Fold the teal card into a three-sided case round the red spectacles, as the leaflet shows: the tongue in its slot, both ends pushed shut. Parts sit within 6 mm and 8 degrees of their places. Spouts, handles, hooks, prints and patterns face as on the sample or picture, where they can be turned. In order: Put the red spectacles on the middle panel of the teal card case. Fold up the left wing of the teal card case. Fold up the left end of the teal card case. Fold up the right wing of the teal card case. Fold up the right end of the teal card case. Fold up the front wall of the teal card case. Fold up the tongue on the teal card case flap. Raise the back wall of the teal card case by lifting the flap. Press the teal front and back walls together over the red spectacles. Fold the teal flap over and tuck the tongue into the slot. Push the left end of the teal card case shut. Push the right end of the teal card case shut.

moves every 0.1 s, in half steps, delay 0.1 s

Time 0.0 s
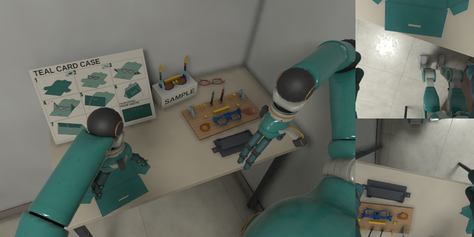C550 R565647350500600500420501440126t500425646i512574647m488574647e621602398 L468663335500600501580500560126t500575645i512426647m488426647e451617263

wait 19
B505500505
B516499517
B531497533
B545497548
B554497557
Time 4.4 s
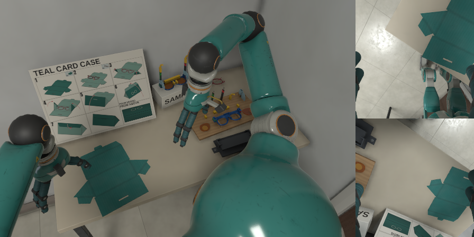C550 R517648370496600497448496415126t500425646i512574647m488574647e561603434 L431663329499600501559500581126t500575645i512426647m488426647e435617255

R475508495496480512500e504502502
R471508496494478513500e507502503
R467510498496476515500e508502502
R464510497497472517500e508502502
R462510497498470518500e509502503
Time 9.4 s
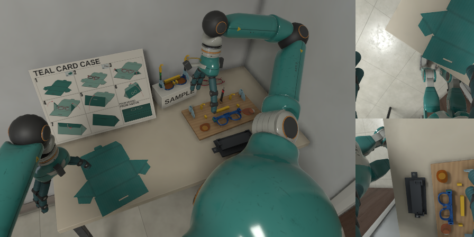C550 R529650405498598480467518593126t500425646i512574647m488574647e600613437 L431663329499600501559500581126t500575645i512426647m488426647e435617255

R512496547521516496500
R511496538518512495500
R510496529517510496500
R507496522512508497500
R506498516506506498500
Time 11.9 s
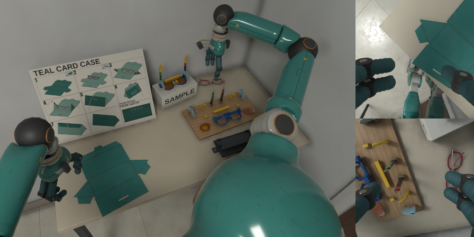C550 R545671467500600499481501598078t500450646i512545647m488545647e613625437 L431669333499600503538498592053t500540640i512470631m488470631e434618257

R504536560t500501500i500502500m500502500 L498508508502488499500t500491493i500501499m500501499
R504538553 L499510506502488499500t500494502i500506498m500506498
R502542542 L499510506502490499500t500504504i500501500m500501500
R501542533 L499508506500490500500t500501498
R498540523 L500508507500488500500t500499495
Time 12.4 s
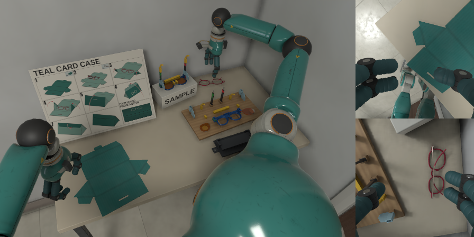C550 R546683482500600499481501598074t500454646i512545647m488545647e607625439 L431671335500600504528496596043t500533634i512473630m488473630e434619258

R497536514 L500508507502488499500
R499520506 L499508506502490499500t500499499i500502499m500502499
L499508506500490500500t500499500i500499500m500499500
L499508506500490500500t500499500i500499500m500499500
L499510506500490500500
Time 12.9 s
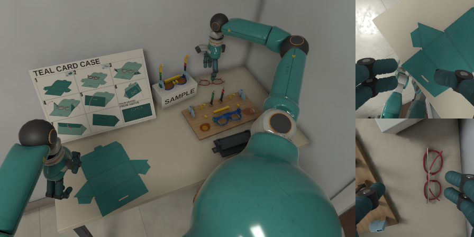C550 R546688484500600499481501598075t500454646i512545647m488545647e606626440 L430673336500600505518495598040t500530630i512473630m488473630e433620259

L499510506503488501500
L500508507503488501500
L499508506502490499500
L499508506500490500500
L497508507500488500500
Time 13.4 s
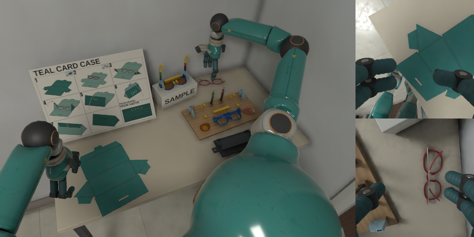C550 R546688484500600499481501598075t500454646i512545647m488545647e606626440 L430676338500600506507494600040t500529630i512472630m488472630e433620260

L500508507502488499500
L500510507502490499500
L499508506500490500500
L499506506500490500500e502492503
L501506504500492500500e502492503
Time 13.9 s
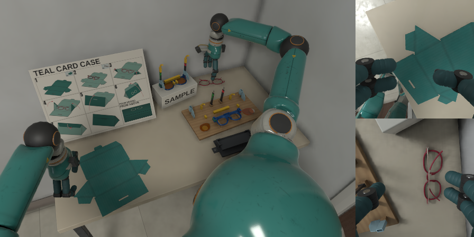C550 R546688484500600499481501598075t500454646i512545647m488545647e606626440 L430678340500600507497493600040t500529630i512472630m488472630e433620261

R501500502
hold
hold
R509522511t500501500i500498500m500498500
R521542520t500503500
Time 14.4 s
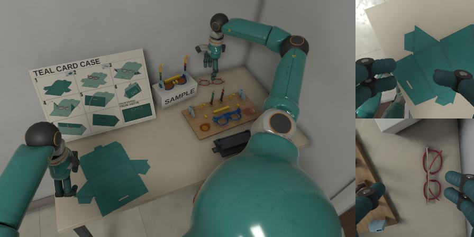C550 R547689485500600499481501598074t500454646i512545647m488545647e606626440 L430678340500600507496493600040t500529630i512472630m488472630e433620261

R526554524501498502500t500514498i500489499m500489499
R522552522t500504498i500498499m500498499
R517548518t500512499i500490499m500490499
R509540511t500495497i500503497m500503497
R505522504t500503499i500497499m500497499 L498500501
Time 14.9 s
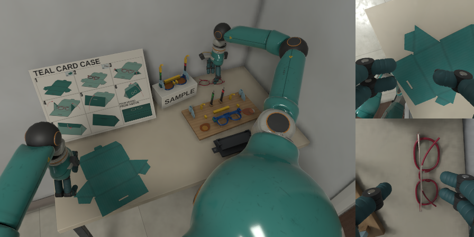C550 R552702489500600499480501598055t500464644i512537645m488537645e606628440 L430678340500600506496494600040t500529630i512472630m488472630e433620261

R501506502t500510498i500493499m500493499
Rt500496499i500503499m500503499
hold
R500500500
R500504500t500495500
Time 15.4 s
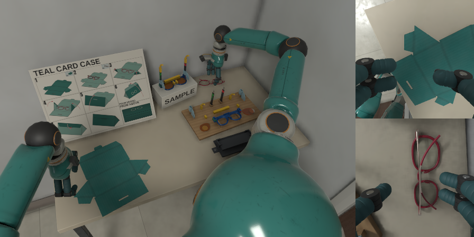C550 R552703490500600499480501598061t500461642i512539644m488539644e606628440 L430678340500600506496494600040t500529630i512472630m488472630e433620262

R500510500
R500512500
R500512500
R499512498
R499512498
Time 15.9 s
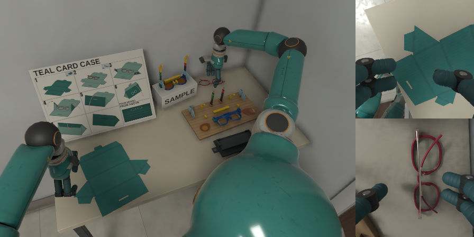C550 R552706489500600499480501598066t500458642i512541643m488541643e606628441 L430678340500600506496494600040t500529630i512472630m488472630e433620262

R500510500
R501510502
R500512500
R500512500
R500510500
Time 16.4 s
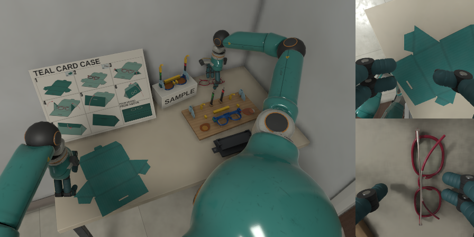C550 R552709489500600499480501598066t500458642i512541643m488541643e605629441 L430678340500600506496494600040t500529630i512472630m488472630e433620262

R500510500
R500510500
R500510500
R500510500
R500500500
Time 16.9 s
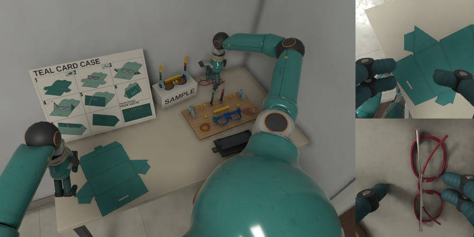C550 R552711490500600500480500598066t500458642i512541643m488541643e605629441 L430678340500600507496493600040t500529630i512472630m488472630e433620262

hold
hold
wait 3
R502508499t500502497i500496495m500496495
R502514499t500505493i500495493m500495493
R502516499i500496493m500495493
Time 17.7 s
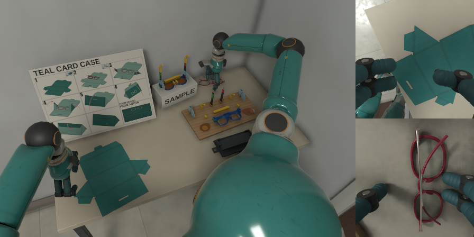C550 R552711490499600499480500598065t500458642i512540642m488541642e605629441 L430678340500600506496493600040t500529630i512472630m488472630e433620262

R501516502502502499500t500504495i500496493m500496493
R501512502t500504497i500496494m500496494
R499512503i500497495
R499510503t500503498
Rt500504497
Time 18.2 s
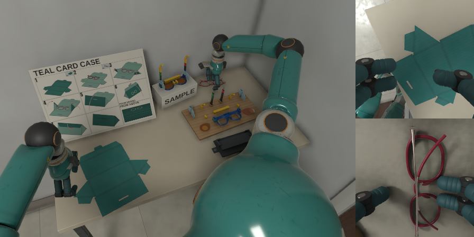C550 R552714489500600499481501598052t500463633i512532631m488532631e604630442 L430678340500600507496493600040t500529630i512472630m488472630e433620262

Rt500506498i500498499m500497499
Rt500511500i500492498m500491497
Rt500515497i500487496m500487495
Rt500498499i500502501m500502501
Rt500504499i500499502m500498502
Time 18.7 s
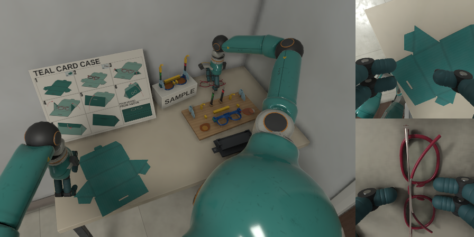C550 R552714489500600500481500598030t500476630i512523628m488523628e604630442 L430678340500600506496494600040t500529630i512472630m488472630e433620262

Ri500498503m500498503
R500502500t500504500i500496501m500496501
Rt500503500i500495500m500495500
Rt500503500i500495500m500495500
Ri500495500m500495500
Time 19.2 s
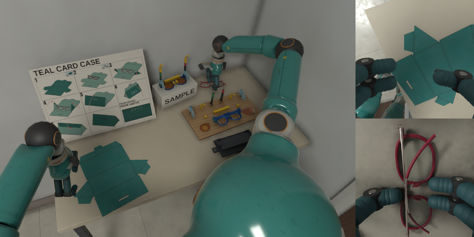C550 R552715489500600500481500598027t500477630i512522631m488521631e604630442 L430678340500600506496494600040t500529630i512472630m488472630e433620262

Rt500503500i500495500m500495500
Rt500499500i500499500m500499500
Rt500501499i500498499m500498499
Rt500502498i500498498
Rt500504498i500497498m500496498
hold
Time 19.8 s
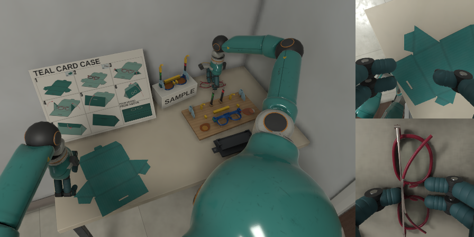C550 R552715489500600500481500598023t500479629i512519631m488518631e604630442 L430678340500600506496494600040t500529630i512472630m488472630e433620262

hold
R500490500t500503499m500497499
R500476500
R501460497
R501450497
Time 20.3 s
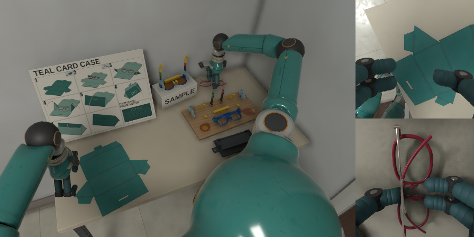C550 R552711489500600500481500598022t500479629i512518631m488518630e605629441 L430678340500600506496494600040t500529630i512472630m488472630e433620262

R501436494
R502426492
R504418488
R502416482499502498500
R501422468499510498500
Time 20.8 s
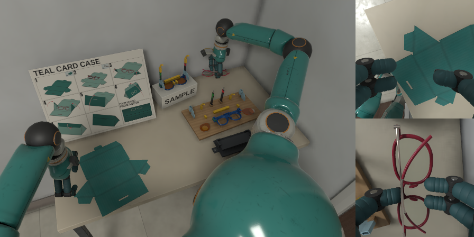C550 R552690487500600500482500598022t500479629i512518631m488518630e610627438 L430678340500600506496494600040t500529630i512472630m488472630e433620262

R496430455499518498500
R493442440499530498500
R486456425499540498500
R475470416497546499500
R464480413497550499500
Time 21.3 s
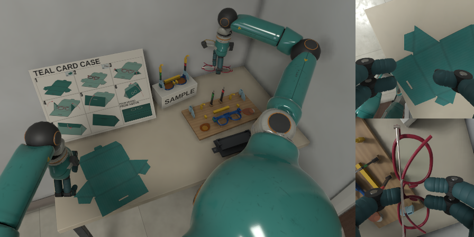C550 R550676472501600501507499600022t500479629i512518631m488518630e615626436 L430678340500600506496494600040t500529630i512472630m488472630e433620262

R454488410497554499500
R444496410497554499500
R441500412497554499500
R441500412497554499500
R442500413498554501500
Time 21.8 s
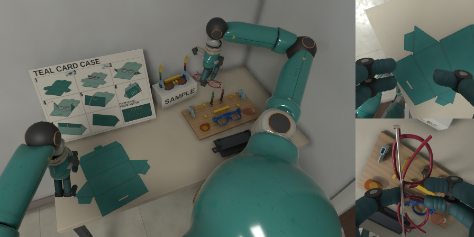C550 R537674448501600500553499585022t500479629i512518631m488518630e611625437 L430678340500600506496494600040t500529630i512472630m488472630e433620262

R440500413498554501500e445478515
R436500418497554499500
R432498420497556499500
R430504424497554499500
R427502426497554499500e410472505
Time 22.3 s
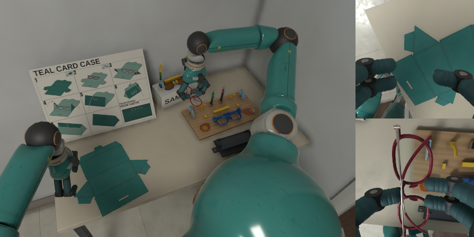C550 R520674425501600500587499549022t500479629i512518631m488518630e595619441 L430678340500600506496494600040t500529630i512472630m488472630e433620262

R422502427497554499500e402470498
R423502428500554500500e401472492
R423502428500554500500e399476486
R421502428498554501500e401476477
R422504430497554499500e400478468
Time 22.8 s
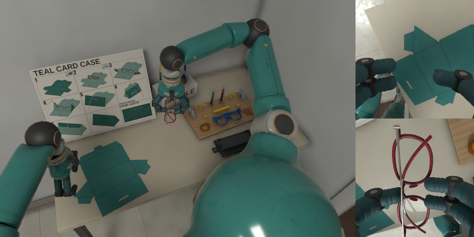C550 R497675403501600500600499497022t500479629i512518631m488518630e563611439 L430678340500600506496494600040t500529630i512472630m488472630e433620262

R422502430497554499500
R423502428500554500500
R423502428500554500500
R422502427500554500500
R423502428498552501500
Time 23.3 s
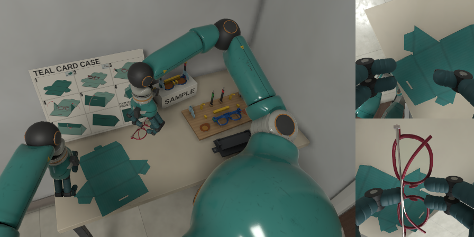C550 R478676386501600500589499454022t500479629i512518631m488518630e542607429 L430678340500600506496494600040t500529630i512472630m488472630e433620262

R425504430498552501500e424490433
R427502433500552500500
R431502436500548500500t500505498i500496499m500495499
R441502443498542501500
R464502468498524501500
